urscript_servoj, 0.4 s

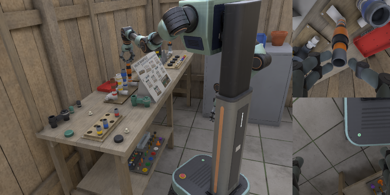R joints -40 0 92 0 -52 -90, 120 -236 620, 0 0 -100, 0 100 0, 126, tips 0 -75 146, 12 74 147, -12 74 147. L joints 57 -12 44 -4 -82 -96, 741 94 1012, 33 -10 -94, 27 96 0, 26, tips 0 20 144, 12 -24 147, -12 -21 146. Torso joints 788. Base. Camera -625 957 1451, 72 -54 -43, -63 -78 -8
servoj([-0.6954, -0.0030, 1.6038, -0.0009, -0.9063, -1.5747]) # right
rq_move(0) # right
set_thumb([0.000, -0.075, 0.146]) # right
set_index([0.012, 0.074, 0.147]) # right
set_middle([-0.012, 0.074, 0.147]) # right
servoj([1.0035, -0.2152, 0.7746, -0.0742, -1.4336, -1.6833]) # left
rq_move(203) # left
set_thumb([0.000, 0.020, 0.144]) # left
set_index([0.012, -0.024, 0.147]) # left
set_middle([-0.012, -0.021, 0.146]) # left
set_torso([0.788])
set_base([0.000, 0.000, 0.0000])

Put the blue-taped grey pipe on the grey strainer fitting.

servoj([0.7788, -0.1205, 1.2534, 0.0270, -1.6901, -1.8491]) # left
rq_move(166) # left
set_thumb([0.000, 0.031, 0.145]) # left
set_index([0.012, -0.030, 0.147]) # left
set_middle([-0.012, -0.030, 0.146]) # left
set_base([0.000, 0.000, -0.0001])
